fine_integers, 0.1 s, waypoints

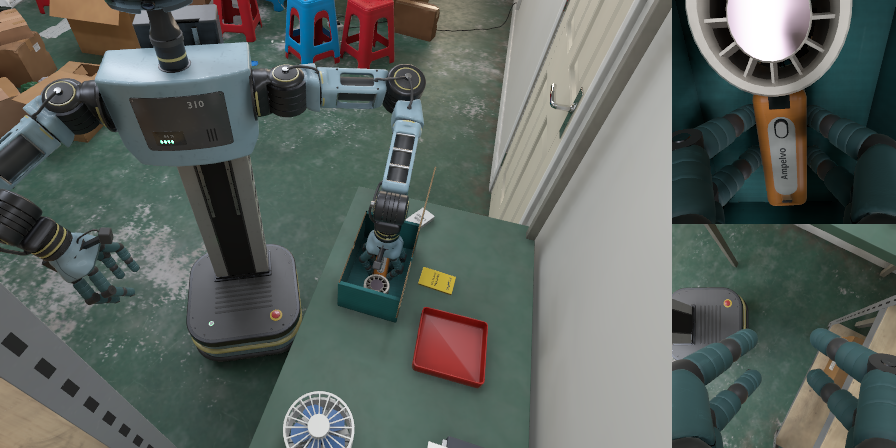R 461 -115 225, 0 44 -90, 100 0 0, 38, tips 19 -27 131, 19 27 131, -19 27 131, -19 -27 131. L 364 427 23, 0 0 -100, -46 -89 0, 30, tips 19 21 131, 19 -25 131, -19 -23 131, -19 24 131. Base. Camera 957 207 911, -64 11 -76, 15 99 1
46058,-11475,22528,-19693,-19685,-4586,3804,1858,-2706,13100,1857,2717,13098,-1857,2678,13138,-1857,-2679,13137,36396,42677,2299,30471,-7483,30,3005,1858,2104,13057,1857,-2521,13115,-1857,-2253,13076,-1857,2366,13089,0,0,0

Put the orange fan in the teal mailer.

45973,-11508,22567,-19712,-19694,-4610,3819,1858,-2712,13096,1857,2689,13145,-1857,2715,13144,-1857,-2716,13143,36410,42679,2523,30515,-7344,37,3474,1857,2406,13060,1857,-2839,13117,-1857,-2570,13076,-1857,2666,13091,41,-35,1
